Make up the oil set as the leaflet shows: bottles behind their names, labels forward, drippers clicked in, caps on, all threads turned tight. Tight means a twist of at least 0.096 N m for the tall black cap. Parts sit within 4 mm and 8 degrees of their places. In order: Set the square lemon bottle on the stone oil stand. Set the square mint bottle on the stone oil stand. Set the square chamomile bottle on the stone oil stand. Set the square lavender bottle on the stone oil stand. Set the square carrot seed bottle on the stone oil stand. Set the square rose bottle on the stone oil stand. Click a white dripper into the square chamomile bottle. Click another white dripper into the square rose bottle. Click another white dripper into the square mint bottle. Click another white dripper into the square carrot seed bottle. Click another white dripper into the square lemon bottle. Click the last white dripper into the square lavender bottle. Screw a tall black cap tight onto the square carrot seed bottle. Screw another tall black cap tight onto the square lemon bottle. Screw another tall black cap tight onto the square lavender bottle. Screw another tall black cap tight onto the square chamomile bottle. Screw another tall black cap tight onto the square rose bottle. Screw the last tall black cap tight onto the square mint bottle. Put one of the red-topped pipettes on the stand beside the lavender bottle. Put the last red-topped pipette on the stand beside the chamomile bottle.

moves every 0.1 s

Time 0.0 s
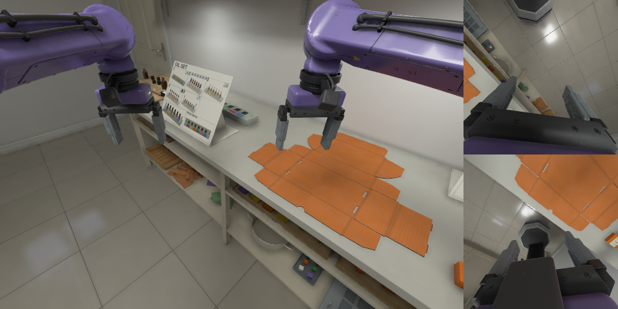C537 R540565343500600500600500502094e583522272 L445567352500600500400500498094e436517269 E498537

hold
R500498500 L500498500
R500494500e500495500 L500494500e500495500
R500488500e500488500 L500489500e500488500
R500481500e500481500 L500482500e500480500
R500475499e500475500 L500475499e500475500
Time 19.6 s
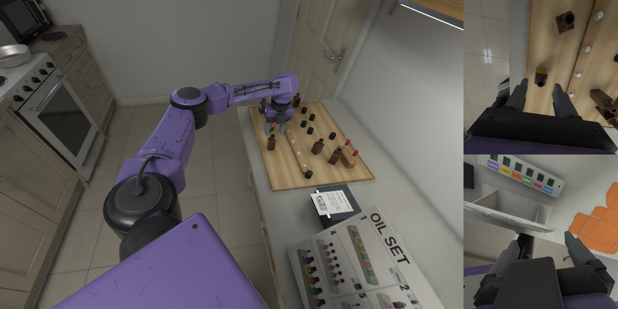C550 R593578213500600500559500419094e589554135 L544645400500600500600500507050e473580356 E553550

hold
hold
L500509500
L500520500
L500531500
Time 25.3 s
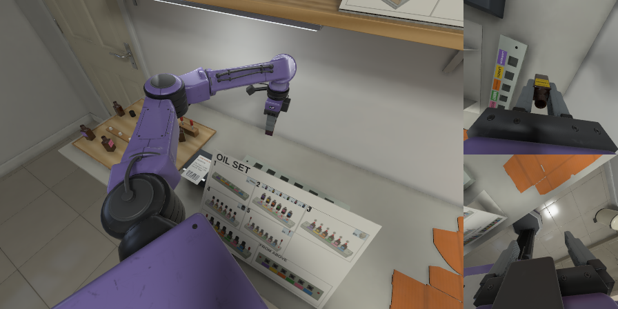C550 R593578213500600500559500419094e591554138 L537627390500600500540500592029e457572355 E553550

B500500434
B500500441
L499500500 B500500448
B500500457
L498500500 B499500465
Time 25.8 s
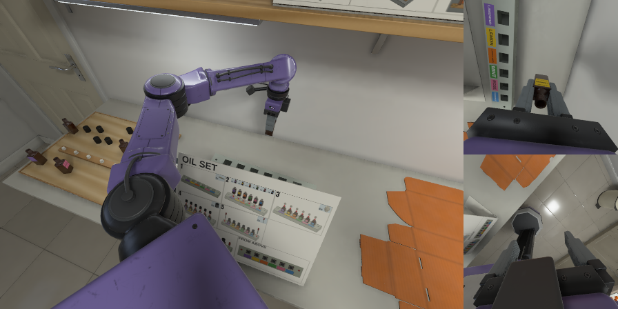C550 R593578213500600500559500419094e590554136 L537627391500600500540500592029e459572356 E553550

B499500474
R499499501 B500500482
L498499501
R500500502
hold
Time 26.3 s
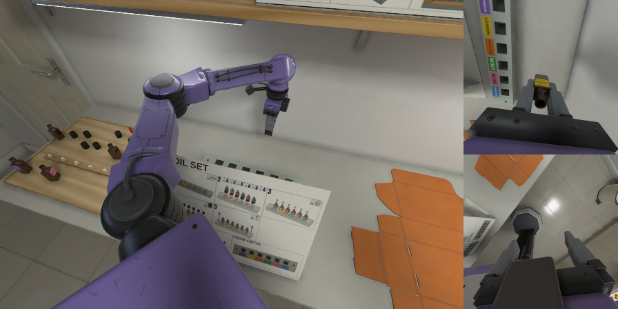C550 R593578213500600500559500419094e589554135 L536627391500600500540500592029e460572356 E553550

hold
hold
hold
hold
hold
hold
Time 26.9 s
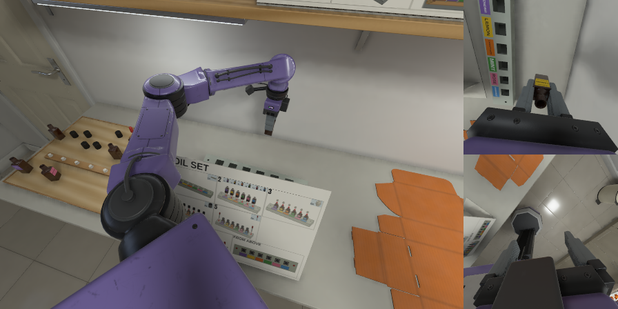C550 R593578213500600500559500419094e589554135 L536627391500600500540500592029e460572356 E553550

L491502494500497500500
L482505488500491500500
L469508480500476500500
L461510475500461500500
L455511472499448500500
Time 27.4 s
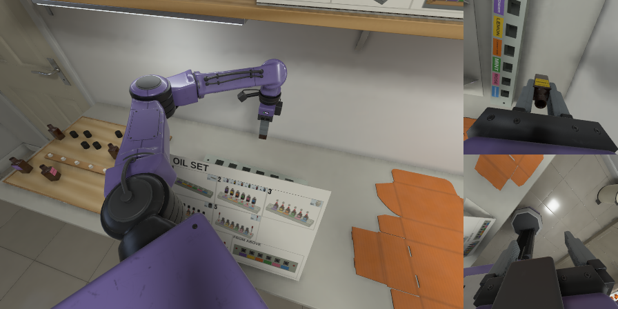C550 R593578213500600500559500419094e589554135 L529629386500600501521499598029e450572354 E553550

L454511470499440500500
L454510470499436500500
L455509470499434501500
L456515471499434501500
L458523473499437501500
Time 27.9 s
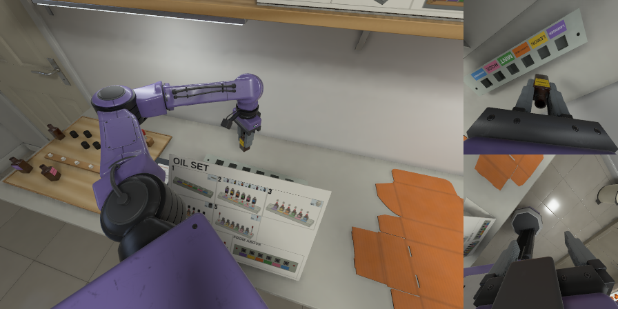C550 R593578213500600500559500419094e589554135 L511634375500600501439500579029e431575347 E553550

L466533478499446500500
L476539484499458500500
L487537491499474500500
L495530496
L499518499500495500500
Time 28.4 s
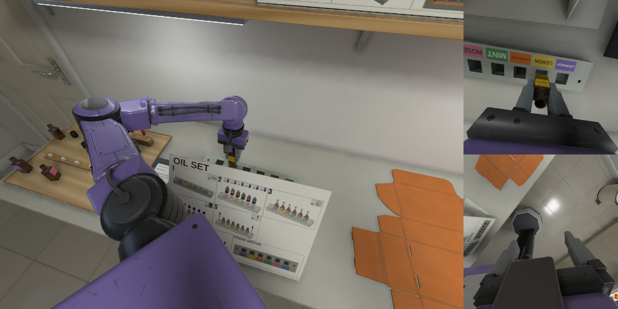C550 R593578213500600500559500419094e589554135 L501647369500600499407500536029e423578342 E553550

L499509499
hold
hold
hold
hold
L501501500
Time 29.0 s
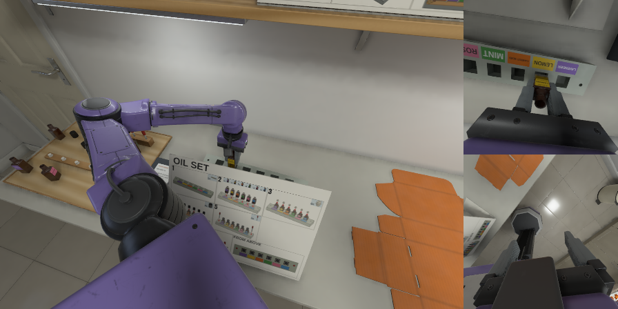C550 R593578213500600500559500419094e589554135 L501650368500600500406500534029e423578342 E553550

L500502499
L500504499
L500506499
L500507499
L500507500
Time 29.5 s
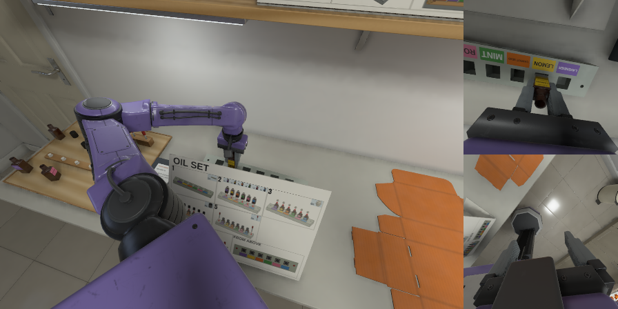C550 R593578213500600500559500419094e589554135 L501652368500600500406500534029e423578342 E553550

L500507500
L500507500
L500507499
L500507500
L500507500
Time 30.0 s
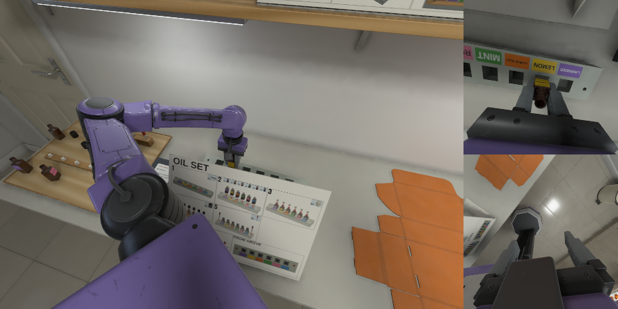C550 R593578213500600500559500419094e589554135 L501655368500600500406500534029e424578343 E553550

L500508500
L500508500
L500507500
L500507500
L500505500
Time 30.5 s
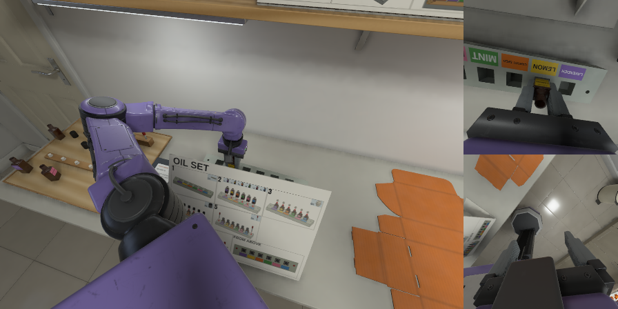C550 R593578213500600500559500419094e589554135 L501658368500600500406500534029e425578343 E553550

hold
hold
hold
L500500499500500500510
hold
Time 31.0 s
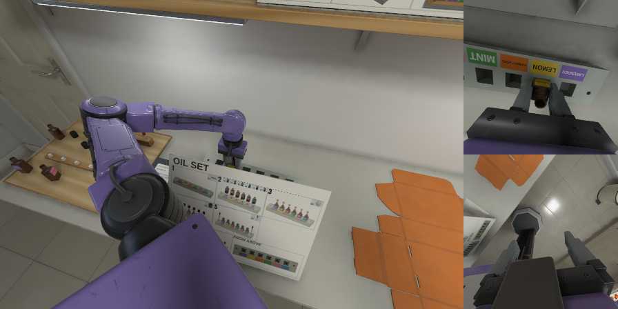C550 R593578213500600500559500419094e589554135 L501659368500600500406500534039e425578343 E553550

hold
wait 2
L500494500
L500483500
L497468502500499500500
L491455505500497500500e486498491
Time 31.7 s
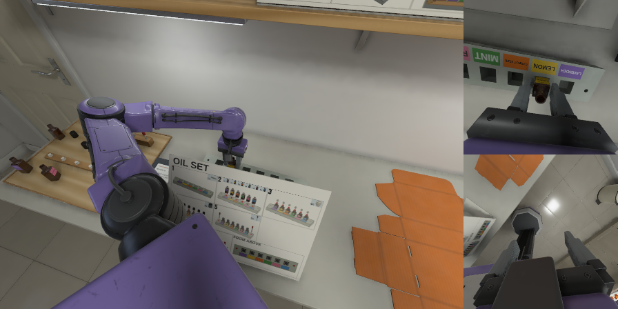C550 R593578213500600500559500419094e589554135 L501654368500600500406500534039e424578342 E553550

L476452513500494500500e478498483
L456457522500490500511
L438468531500486500500
L425479534500482501500
L419488534500480501500
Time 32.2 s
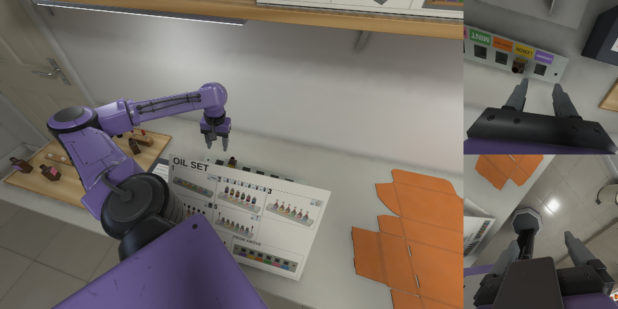C550 R593578213500600500559500419094e589554135 L484639377501600500402501521050e413579332 E553550

L415494533500478501500
L414497530500477501500
L412500527500476501500
L411500523500476501500
L411500520500476500500
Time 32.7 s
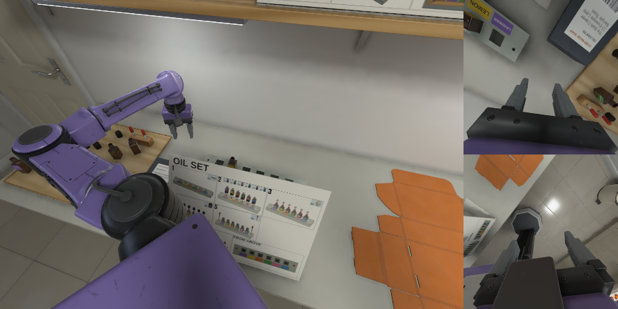C550 R593578213500600500559500419094e589554135 L450637389500600500401500489050e403580320 E553550

L410500517500477500500e489505477
L410501514500478500500e492506482
L410502510500479501500e494505486
L412504507500481501500e496505489
L420508504500484501500e498506493
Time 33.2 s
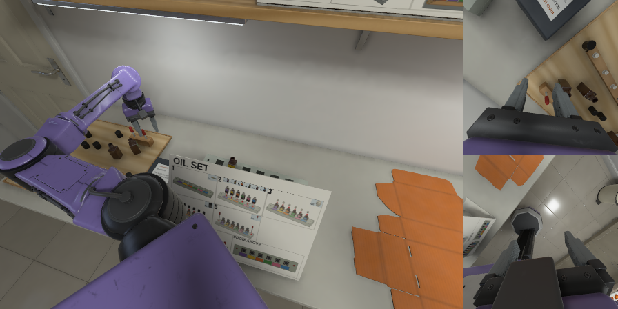C550 R593578213500600500559500419094e589554135 L415638395501600499408501460050e400582313 E553550

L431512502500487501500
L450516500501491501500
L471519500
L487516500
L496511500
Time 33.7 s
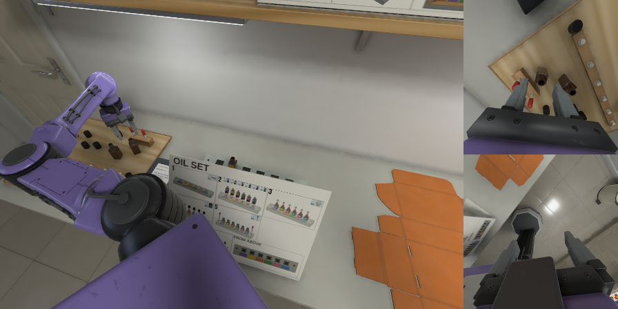C550 R593578213500600500559500419094e589554135 L396644395501600500414500449050e400585312 E553550

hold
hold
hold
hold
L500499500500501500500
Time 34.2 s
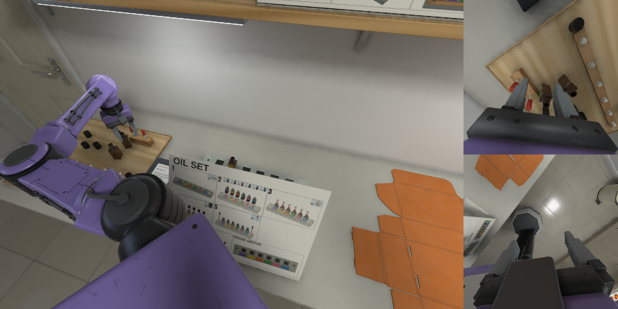C550 R593578213500600500559500419094e589554135 L396645396500600500414500449050e400585312 E553550

L500498500500507500500
L500496500500515500500
L499495500500528500500e501505501
L499495500500540500500e501507501
L499495501500551500500e502509501
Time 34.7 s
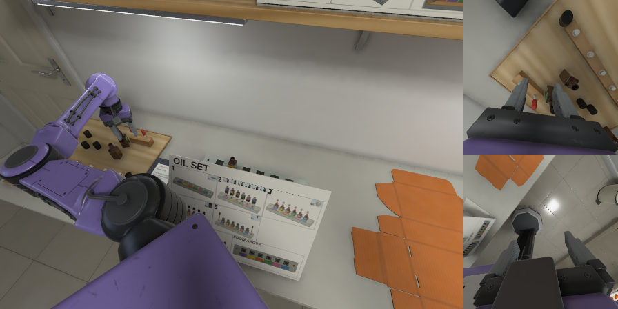C550 R593578213500600500559500419094e589554135 L395644396500600500404500473050e400586312 E553550

L499495501500558500491e503512502
L499495501500561501500e503512502
L498496501500563501500e503511502
L498497501500564501500e503510503
L498497502500564500500
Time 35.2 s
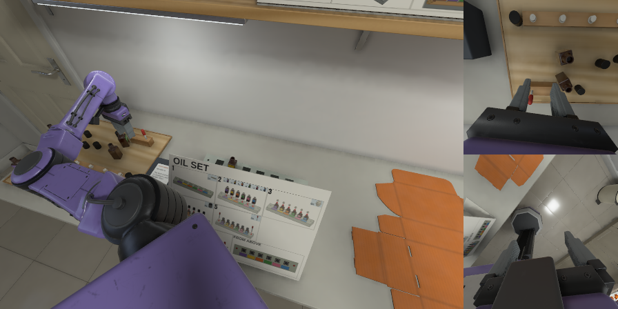C550 R593578213500600500559500419094e589554135 L395642396500600500415500553041e401590312 E553550

L497497502500564500500e505512504
L496498502500564500500
L496499502500563500500
L496501502500560500500e505510505
L497502502500553500500e505510505
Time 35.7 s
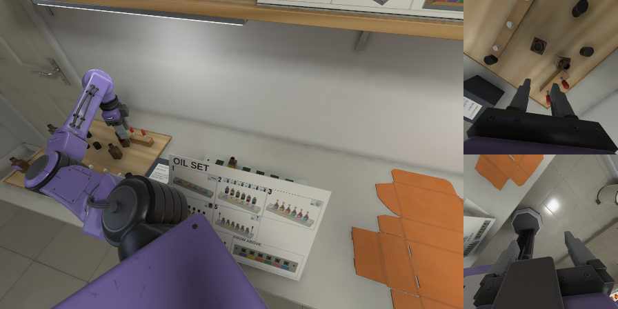C550 R593578213500600500559500419094e589554135 L393641397500600500487500599041e403594314 E553550

L498503502500544500500
L499507501500530501500
L499510501500517501500
L499510500
L500506500
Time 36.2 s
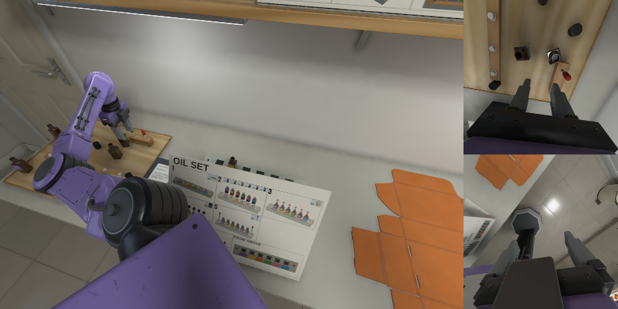C550 R593578213500600500559500419094e589554135 L393644397500600500528500596041e404597315 E553550

L500503500500501500500
hold
hold
hold
L498490501500494500500
L493481504500487500500
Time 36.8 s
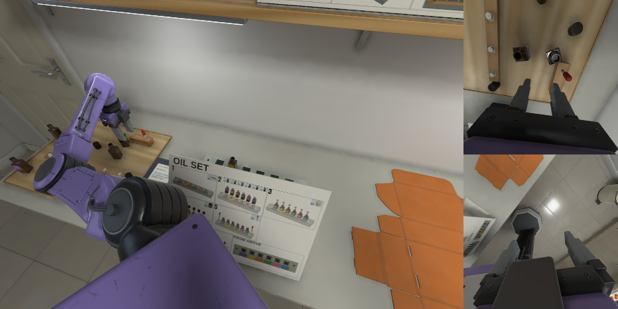C550 R593578213500600500559500419094e589554135 L393644397500600500528500596041e404597315 E553550

L483477511500474500500e504486516
L473482518500464500509
L469495522500461500500
L470508522500463500500
L478517515500474501500
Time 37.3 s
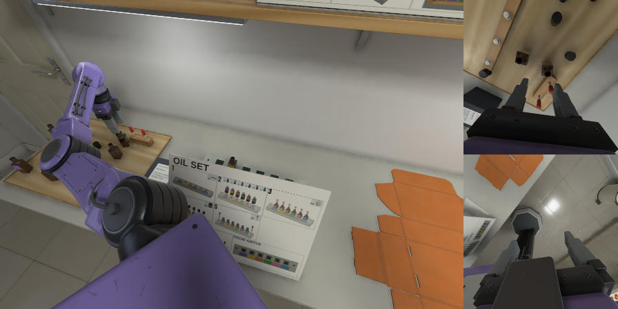C550 R593578213500600500559500419094e589554135 L383639404501600499485501599050e408590324 E553550

L487519508
L495514503
hold
hold
hold
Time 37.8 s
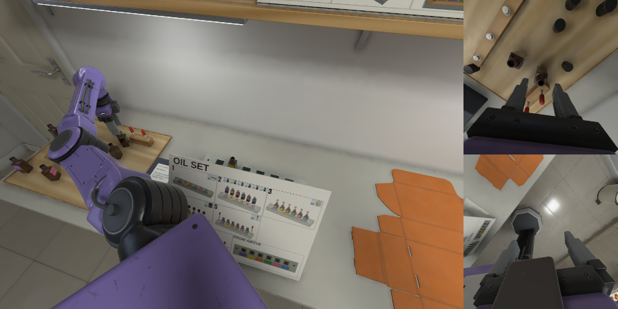C550 R593578213500600500559500419094e589554135 L380644406500600499473501596050e411589328 E553550

hold
L499510500500502500500
L499520499500503500500
L499531499500503500500
L500536500e507512503
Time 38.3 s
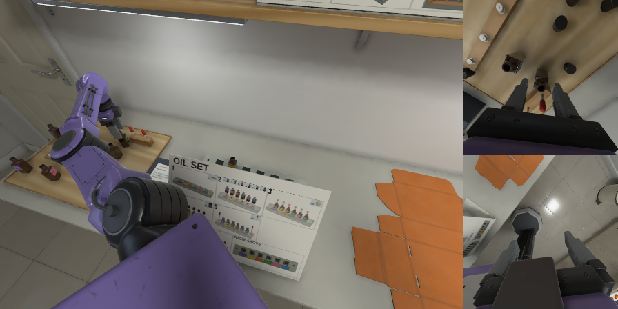C550 R593578213500600500559500419094e589554135 L380651406500600499475501597050e411590328 E553550

L500534500
L500527500
L500517500
hold
hold
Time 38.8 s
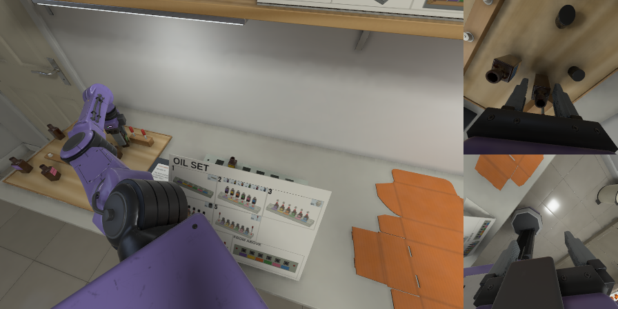C550 R593578213500600500559500419094e589554135 L380660406500600499476501597050e413593330 E553550

hold
hold
L500500500501500500470
hold
hold
hold
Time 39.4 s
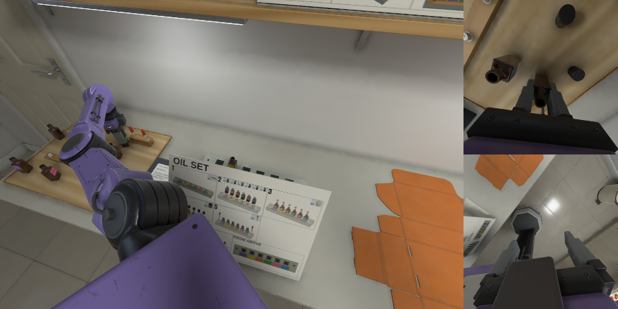C550 R593578213500600500559500419094e589554135 L380660406500600500476500597029e413594329 E553550

L500494500
L500483500
L500467500
L500448500
L507439498499503500500e492488493
